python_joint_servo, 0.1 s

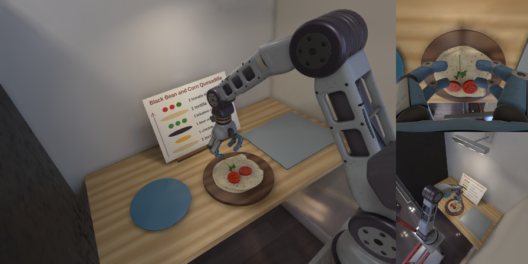R joints -3 24 105 0 51 100, 818 32 92, 0 0 -100, -11 -99 0, 46, tips 18 -31 131, 18 31 131, -18 31 131, -18 -32 131. Torso joints 375. Camera 261 474 698, 71 -42 -57, -58 -80 -14
arm.servo_j([-0.060, 0.411, 1.839, 0.004, 0.890, 1.743])
arm.gripper.move(0.046)
arm.move_thumb(0.018, -0.031, 0.131)
arm.move_index(0.018, 0.031, 0.131)
arm.move_middle(-0.018, 0.031, 0.131)
arm.move_ring(-0.018, -0.032, 0.131)
torso.move(0.375)

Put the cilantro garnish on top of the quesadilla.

arm.servo_j([-0.025, 0.319, 1.902, 0.003, 0.922, 1.709])
arm.gripper.move(0.047)
arm.move_ring(-0.018, -0.031, 0.131)
